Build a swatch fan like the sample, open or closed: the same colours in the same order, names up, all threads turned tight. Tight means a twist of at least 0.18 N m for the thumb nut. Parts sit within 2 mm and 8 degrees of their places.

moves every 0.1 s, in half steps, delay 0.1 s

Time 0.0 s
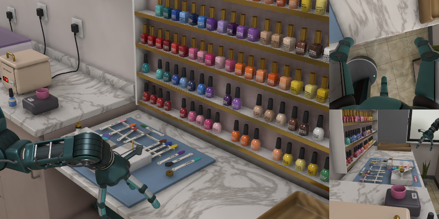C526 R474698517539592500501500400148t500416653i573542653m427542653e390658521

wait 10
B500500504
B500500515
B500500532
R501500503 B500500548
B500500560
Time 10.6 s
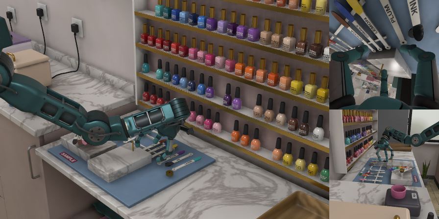C526 R485715621451586517469502405085t500449653i544525653m456525652e444674582

R500512500
R499508502
R499506502
R503506507
R508504513
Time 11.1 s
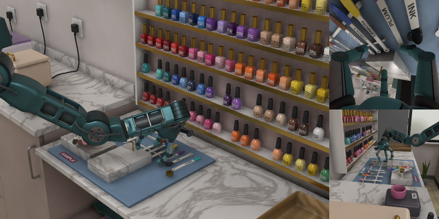C526 R486716620452586517469502405084t500449653i543525652m456525652e444674582

R515504517i502501500
R518502520i503502500
R520502521
R520502521i504502501
R516502519
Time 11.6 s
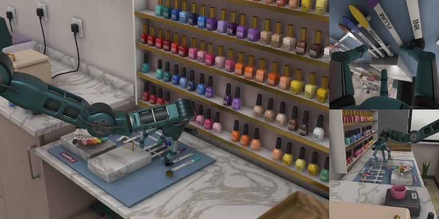C526 R490717625451586517469501405084t500449653i543525652m456525652e447669584

R513502516i504502501
R508504510i504502501
hold
Ri504503501
hold
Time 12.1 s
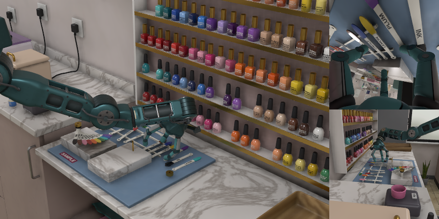C526 R492716627452586517469501405084t500449653i543525652m456525652e450663586

Ri505503500
hold
hold
hold
Ri505503501
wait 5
Ri506503501
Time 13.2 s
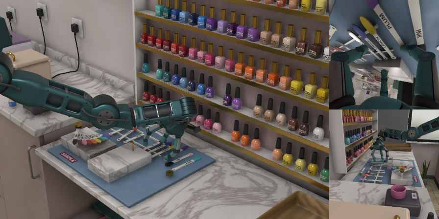C526 R492716627452586517469502405085t500449653i544525652m456525652e450663586

hold
hold
Ri506503500
hold
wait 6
R498488499i505503501
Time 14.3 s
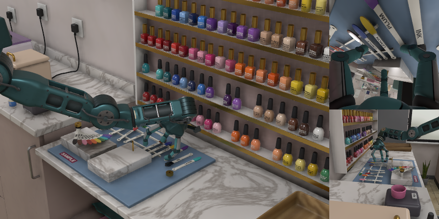C526 R492716627452586517469502405085t500449653i544526652m456525652e450663586

R501472498501498498500
R514466490506486487500i501501500
R527470482510472475500i497498500
R543478476513458463500i496498499
R553484476515450454500t500503500i499499500m502499500
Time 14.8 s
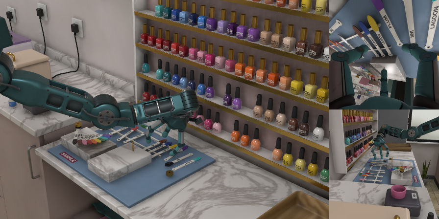C526 R495711625458589516479507403088t500449653i548528653m456525652e451662585

R559490478515446450500t500508497i495497499m507496497
R561492479515444447500t500512492i491495497m510494492
R561492482510444446500t500512489i490494495m510494490
R562492484504444445500t500512487i490494491m511494487
R561492486500442444500t500511491i489494487m510494491
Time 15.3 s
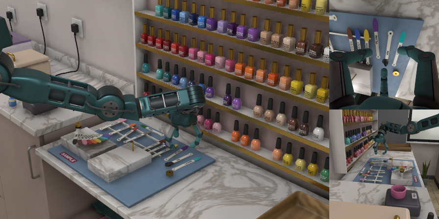C526 R511708620493599515531517406065t500461646i538522650m466520646e455654583

R558494487494442445500i490494489m510494494
R554494486490442447500i490495493m509495498
R549494485485440451500t500502499i491495497m505497499
R546492486480438452500t500502499m504497500
R541490490478438455500t500505500m504498500
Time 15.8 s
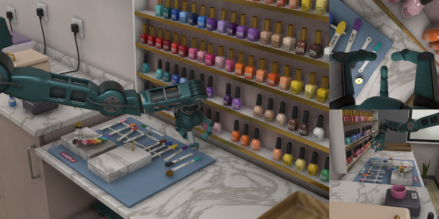C526 R527706615533593516577483439034t500473637i522513636m480512636e456650584

R535492492474438460500t500507500i496498500
R530492492470438462500t500505500
R523494494467436467500t500504500
R516498499463434472500t500500499i499499499m502499499
R508498506462436478500t500503498i495497497m506497497
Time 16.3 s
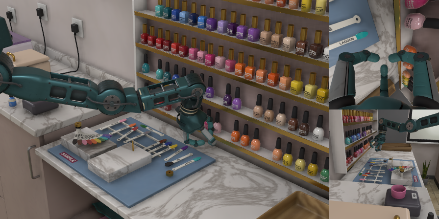C526 R536704613553583519585447496023t500480637i517510636m483510636e456651587

R502502511458436483500t500500499i499500500m501500500
R493506517456434489500t500502499i497498499m503498498
R487508523456434494500t500500502i502501502m497502502
R477508526458434500500
R469508527461432504500t500500501
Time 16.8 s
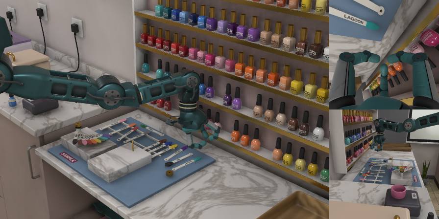C526 R535706617551584520562449560019t500481636i515509635m486508635e454650594

R462510523463432511500
R456514521464432517500
R456512521467432519500
R454516521469430520500
R455520520472430519500
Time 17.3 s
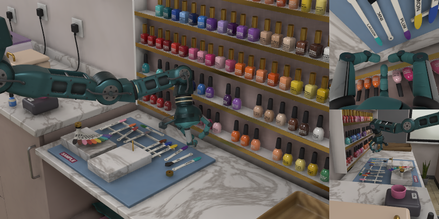C526 R524709623528595517517478596021t500481636i516509636m484509637e451649602

R455522522474428521500
R459526520476428517500
R462526523480428515500
R467526519484436513500
R473522518486444510500
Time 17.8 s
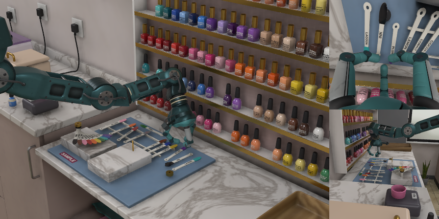C526 R513715628505600506457497590021t500481636i516509636m484509637e445656608

R478518511491458506500
R484512509495470504500
R492506504497484501500
hold
hold
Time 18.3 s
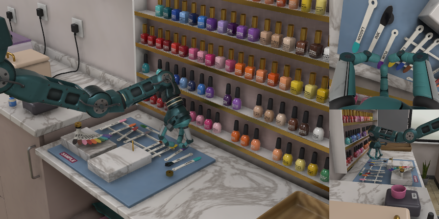C526 R509718630501600500434500575021t500481636i516509636m484509637e441664609

R500500500502500501500
hold
hold
R507494497496498499500t500497500i502501500m498501500
R513486492493496500500t500492500i507504500m493504500
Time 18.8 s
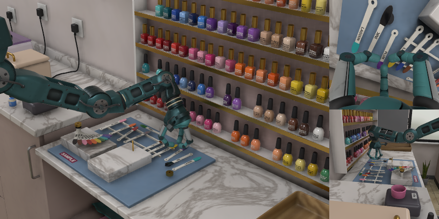C526 R509718630500600500433500574021t500481636i516509636m484509637e440664609

R520476482487488498500t500487501i512507501m488507501
R519468469483480496500t500486506i515509508m485509508
R505466457480468501500t500483515i513507513m486508514
R488472448479460510500t500482515i515509514m484509514
R475476444479452520500t500485509i512507509m488507508
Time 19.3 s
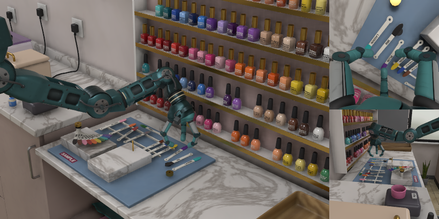C526 R512711623501599487421509561062t500461647i534519646m466520647e441664608

R467478446479452527500
R467482450481458528500i504502501
R471486458483466527500
R477490470487474523500
R485492480490480515500
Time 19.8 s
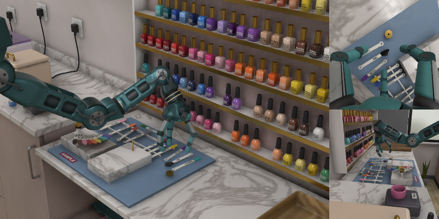C526 R504707610488595470404497528084t500449652i544525653m456525652e438672603

R491496489494490508500
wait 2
R500500500500500500500
hold
R500510500e500510500
R500524500e502524501
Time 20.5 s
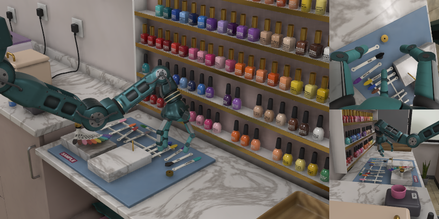C526 R502706607485593466403493522085t500449652i544525653m456525652e438672602

R500536500e502536501
R502530501e502532501
R500516500
hold
hold
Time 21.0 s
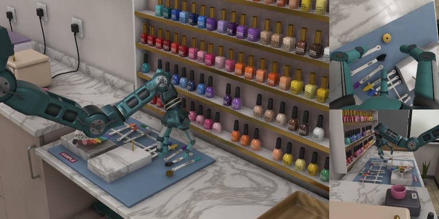C526 R502712608485593466403492522085t500449652i544525653m456525652e438679602

hold
hold
R502516501
R501528503
R499530502
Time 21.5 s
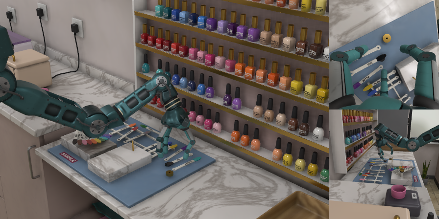C526 R502713608485593466403493522085t500449652i544525653m456525652e438679602

R499522502
R500516500
R500510500
R500506500
hold
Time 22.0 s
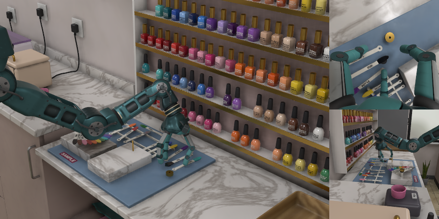C526 R502718608485593466403493522084t500449652i544525653m457525652e437680602

R509506501499500502500m499501501
R515504503
R521504508m498501501
R525504510
R529504511
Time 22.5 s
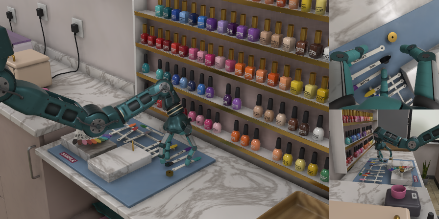C526 R504718609484593466403491521084t500449652i544525653m457525652e439677602

R530504509m497502501
R532504510
R529504511m496502501
R525504510
R520504506
